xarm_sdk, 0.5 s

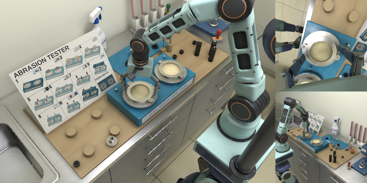R 432 133 121, -1 0 -100, 82 57 -1, 128. Base. Camera -91 670 1002, 46 -46 -76, -70 -72 1
arm.set_servo_cartesian([431.8, 133.1, 121.5, -179.5, 0.0, 125.0])
arm.set_gripper_position(791)
base.move(0.0, 0.0, 0.0)

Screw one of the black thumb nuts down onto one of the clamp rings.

arm.set_servo_cartesian([452.7, 47.4, 154.0, -179.6, -0.2, 124.4])
arm.set_gripper_position(626)
base.move(0.0, -0.2, 0.0)
